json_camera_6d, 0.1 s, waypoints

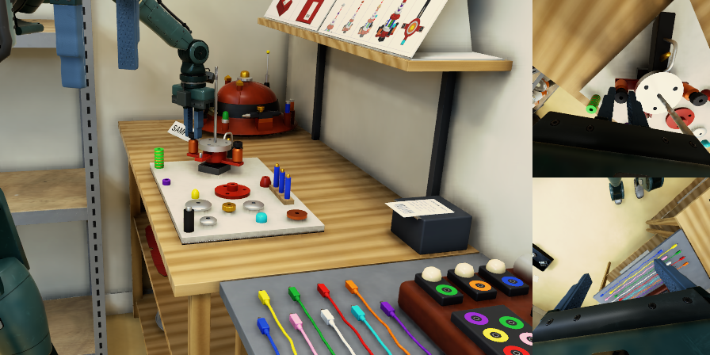R -163 -112 611, -4 95 32, 20 -31 93, 110. L -189 -116 1583, -4 95 32, 80 22 -56, 21. Base. Camera 1273, 4 -95 -32
{"right": {"position": [-0.163, -0.112, 0.611], "rotation": [-0.979, -0.104, 0.176, 0.199, -0.307, 0.930], "gripper": 0.110}, "left": {"position": [-0.189, -0.116, 1.583], "rotation": [0.605, -0.233, 0.761, 0.795, 0.222, -0.564], "gripper": 0.021}, "base": [0.000, 0.000, 0.000]}

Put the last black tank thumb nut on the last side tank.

{"right": {"position": [-0.163, -0.112, 0.611], "rotation": [-0.979, -0.104, 0.175, 0.199, -0.307, 0.931], "gripper": 0.110}, "left": {"position": [-0.189, -0.116, 1.583], "rotation": [0.602, -0.234, 0.763, 0.797, 0.224, -0.561], "gripper": 0.014}, "base": [0.000, 0.000, 0.000]}
